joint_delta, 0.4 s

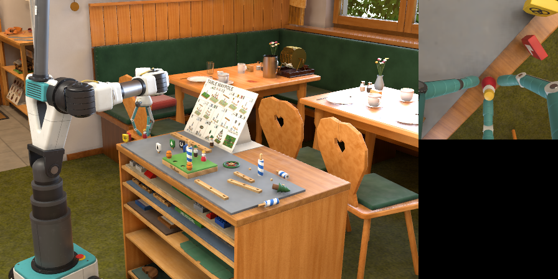R joints 98 -1 -99 53 -84 82 144, 633 139 793, 0 0 -100, 0 100 0, 30, tips 0 -22 199, 19 11 199, -19 11 199. Torso joints 246. Base. Camera -986 -1862 1628, 68 66 -32, 69 -72 0

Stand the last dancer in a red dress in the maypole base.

R499499500500500500501492t500504500i496498500m504498500 B500500500
